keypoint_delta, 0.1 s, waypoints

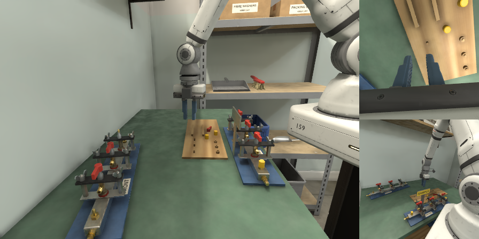R 32 213 686, -1 100 0, 95 0 -31, 22. Base. Camera 320, -1 31 95, 100 3 0

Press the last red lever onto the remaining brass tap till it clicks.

R536512535501500504499500498 B499500500
